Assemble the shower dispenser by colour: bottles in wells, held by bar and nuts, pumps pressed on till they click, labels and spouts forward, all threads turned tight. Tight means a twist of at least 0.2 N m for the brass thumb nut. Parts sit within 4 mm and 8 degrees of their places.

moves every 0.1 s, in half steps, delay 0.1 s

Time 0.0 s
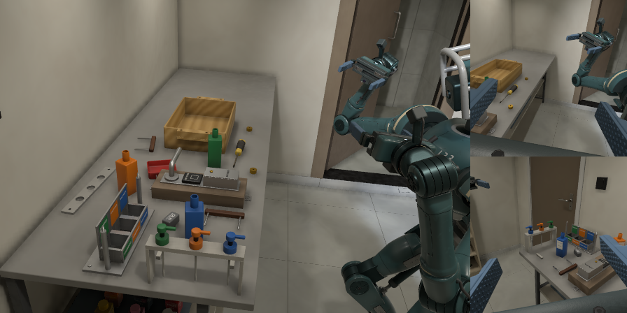C529 R602595557431507428429475566110e623660620 L585590444491507599599514508110e617655392

hold
R500496500 L500496500
R500486500e500486500 L500486500e500486500
R500472500e500474498 L500472500e500472500
R500462500e499462498 L500462500e502462500
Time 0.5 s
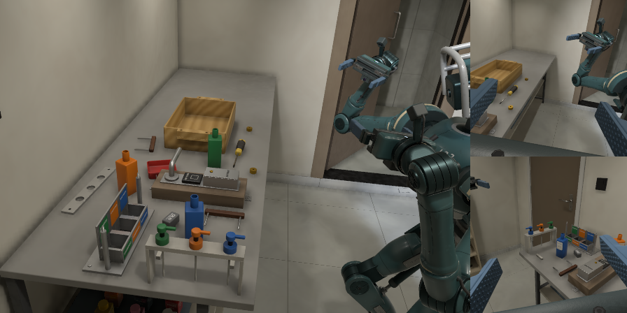C529 R602592557431507428429475566110e623659620 L584587444491507599599514508110e617654392

R500454500e500452502 L500454500e498454500
R500448500e503448507 L500450500e496450499
R500450500e503450505 L502450500e498452500
R500456500e500456500 L500456500e500456500
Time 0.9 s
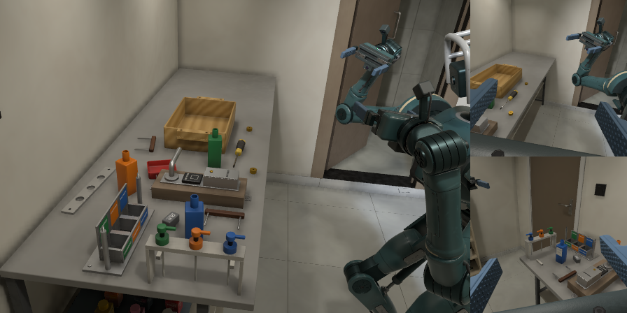C529 R602582557431507428429475566110e623649620 L585577444491508599599514508110e617644392

R500460500e499460498 L500458500e500458500
R500460500e500460500 L500460500e500460500
R500460500e502460500 L500460500e500460500
R500458500e500458500 L500458500e500458500
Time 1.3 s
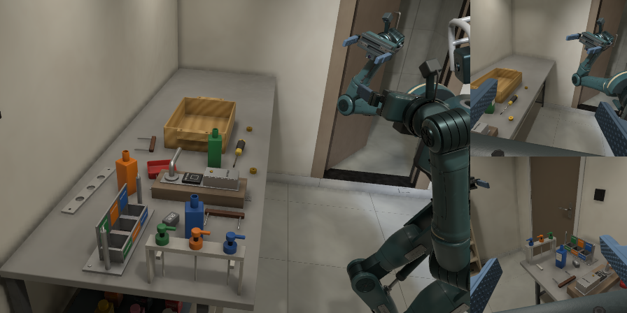C529 R602573557431507428429475566110e623639621 L585568444491508599599514508110e617635392

R500458500e500458500 L500458500e500458500
R500460500e500460500 L500460500e500460500
R500462500e500462498 L500462500e500462500
R500464500e499464496 L500464500e502464500
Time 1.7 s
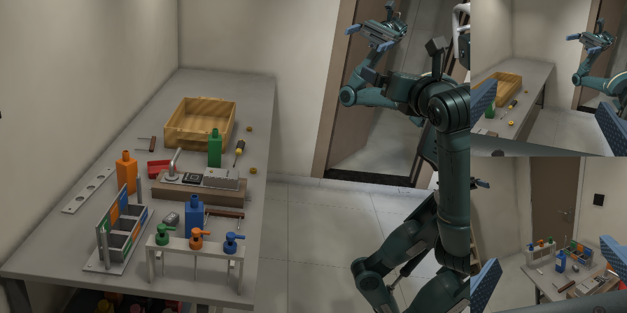C529 R602564557431507428429475566110e623630621 L585559444491507599599514508110e617626392

R500470500e496472491 L500470500e504468499
R500482500e497482493 L500482500
hold
hold
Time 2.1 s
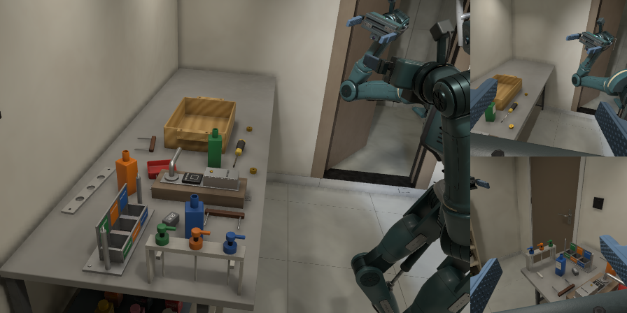C529 R602559557431507428429475566110e623624619 L585554444491507599599514508110e617619392

R500498500
hold
L500498500
B502500500
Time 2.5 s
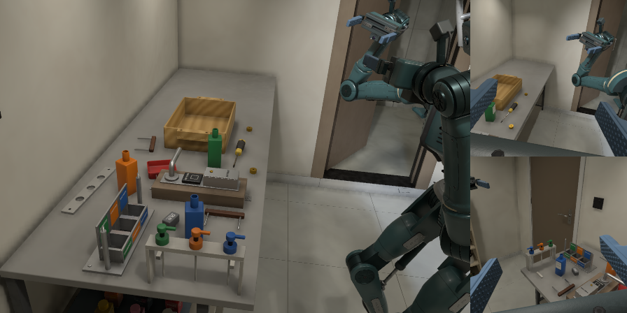C529 R602559557431507428429475566110e623624620 L585554444491507599599514508110e617619392

B510499502
B522497505
B535495507
B546494509
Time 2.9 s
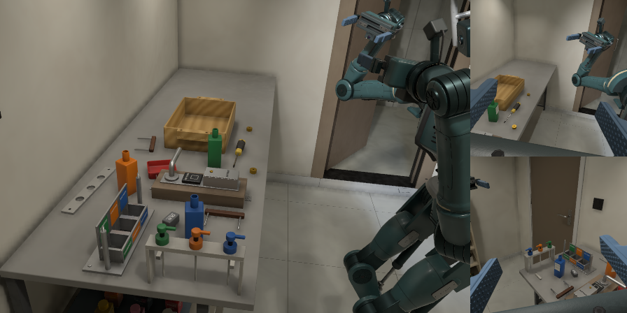C529 R596558557431507428429475565110e618624620 L580553444490507599599514509110e614619392

B554493511
B560493513
B563492513
B562492513
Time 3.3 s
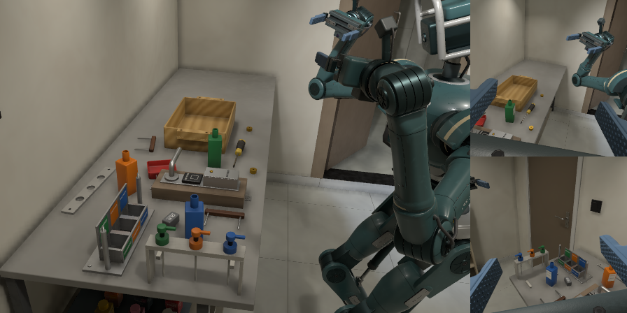C529 R569559556434507425426475563110e591624619 L557553442487507599598514512110e595619391

B559493512
B553494511
B544494509
B533495507
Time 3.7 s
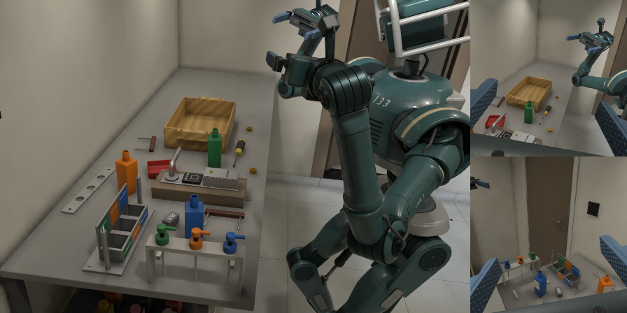C529 R540559553437507423424475560110e556624617 L531554439483507598598514516110e569619390

B520497504
B508499502
hold
hold
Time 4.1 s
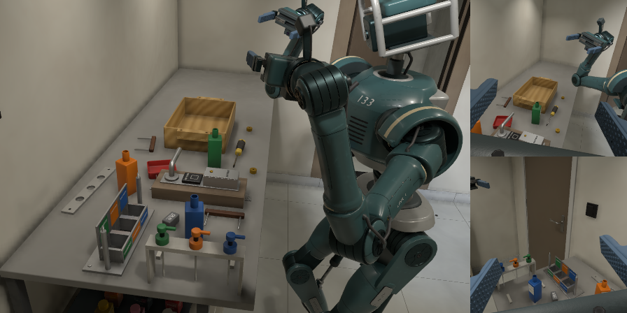C529 R534559552438507422423475559110e549624617 L527554438482507598598514517110e564619389

hold
hold
hold
hold
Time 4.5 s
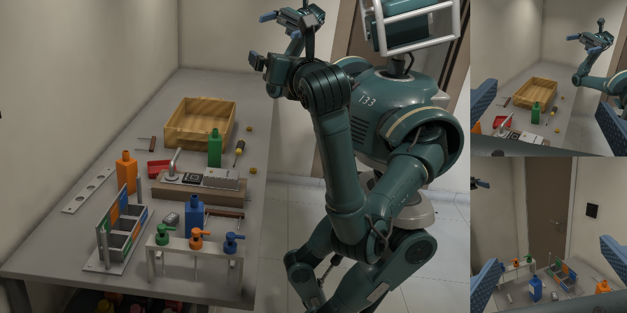C529 R535559553437507422423475559110e550624617 L527553439482507598598514517110e565619389

R488520506505502495460
R475542511509506488460
R461566516515510481460
R454584520520514476460
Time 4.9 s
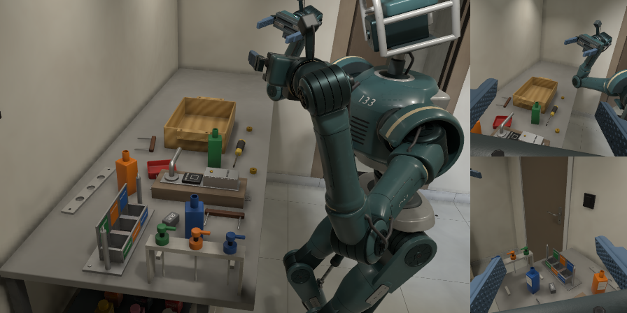C529 R531565554436515425424477560096e551626616 L527553439482507598598514517110e565619389

R450590521520514474460
R449592523521516472461e547526519
R449594523521516470500e550518524
R451594524519516470500e543514520
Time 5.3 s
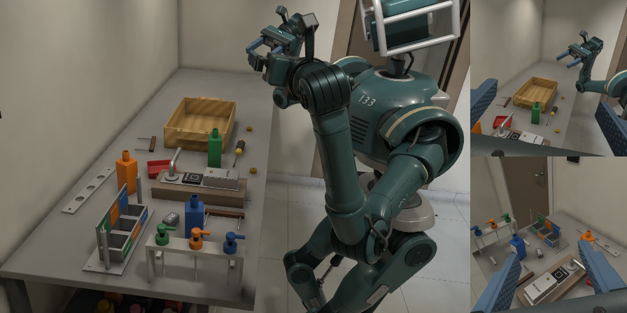C529 R519587559434542438427483566056e560634619 L527553439482507598598514517110e565619389

R451592524519514472500e547502527
R449592525519514472500e545492529
R453588526517516471500
R453588524517516471500
